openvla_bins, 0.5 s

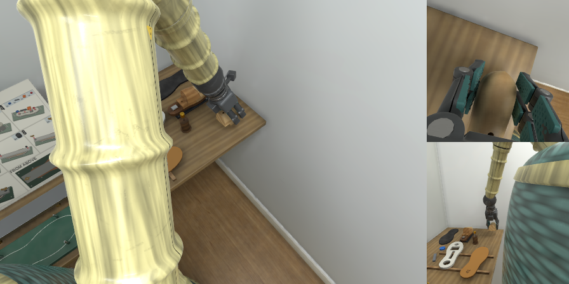R 66 -103 877, 36 30 88, 64 61 -46, 49. Base. Camera 755, -7 -54 -84

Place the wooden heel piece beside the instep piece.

118 109 105 123 86 66 77 128 128 128
